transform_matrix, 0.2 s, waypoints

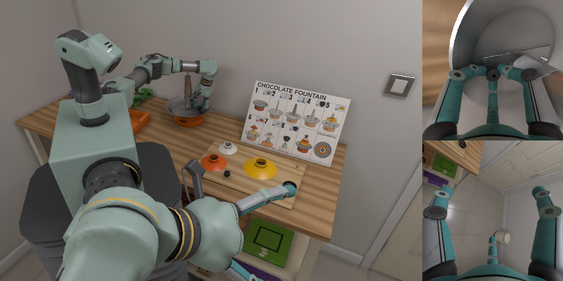R 259 -404 446, 80 19 -57, 46 -81 36, 142, tips 0 -82 147, 71 41 147, -71 41 147. L 462 597 91, -19 17 -97, -93 29 23, 20, tips 0 19 146, 13 -13 145, -15 -8 144. Camera 103 -636 820, 26 76 -59, 95 -32 0
right matrix: 0.394 0.458 0.797 0.259 0.551 -0.812 0.194 -0.404 0.735 0.362 -0.573 0.446; gripper: 0.142; thumb: 0.000 -0.082 0.147; index: 0.071 0.041 0.147; middle: -0.071 0.041 0.147
left matrix: -0.322 -0.928 -0.187 0.462 -0.941 0.293 0.169 0.597 -0.102 0.230 -0.968 0.091; gripper: 0.020; thumb: 0.000 0.019 0.146; index: 0.013 -0.013 0.145; middle: -0.015 -0.008 0.144

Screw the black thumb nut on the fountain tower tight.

right matrix: 0.394 0.458 0.797 0.258 0.552 -0.811 0.194 -0.404 0.735 0.363 -0.573 0.446
left matrix: -0.148 -0.971 -0.189 0.461 -0.978 0.115 0.174 0.598 -0.147 0.211 -0.966 0.091; gripper: 0.021; thumb: 0.000 0.020 0.147; index: 0.015 -0.013 0.145; middle: -0.016 -0.008 0.144
